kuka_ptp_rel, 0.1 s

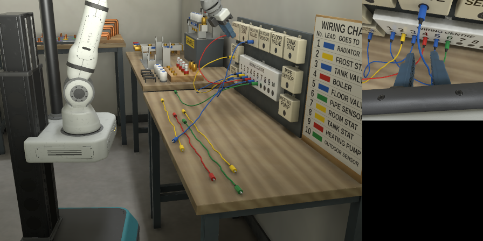R joints -13 11 88 11 43 -18, 659 172 322, 56 27 -78, 44 -90 0, 23. Torso joints 333. Base. Camera 417 -1463 526, 2 94 -33, 100 -2 0

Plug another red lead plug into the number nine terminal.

PTP_REL {A1 1.88, A2 -1.23, A3 2.85, A4 4.52, A5 1.24, A6 -8.79}
